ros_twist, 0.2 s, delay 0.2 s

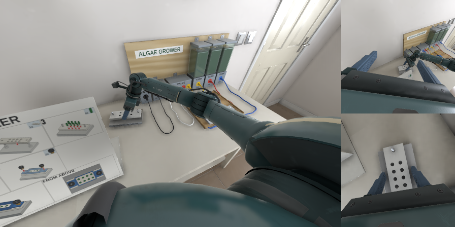R 614 -16 909, 15 47 -87, 95 -31 0, 68. L 413 173 1360, 82 -46 -35, -56 -79 -26, 110. Base. Head -26 43. Camera 103 -36 1327, 65 -32 -69, -44 -90 0

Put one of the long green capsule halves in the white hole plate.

right_twist: {linear: {x: -0.012, y: -0.021, z: 0.110}, angular: {x: 0.00, y: 0.00, z: -0.02}}
right_gripper: {position: 0.066}
left_twist: {linear: {x: 0.000, y: 0.000, z: 0.000}, angular: {x: 0.00, y: 0.00, z: 0.00}}
left_gripper: {position: 0.110}
cmd_vel: {linear: {x: 0.000, y: 0.000}, angular: {z: 0.00}}
head: {pan: 0.00, tilt: 0.00}
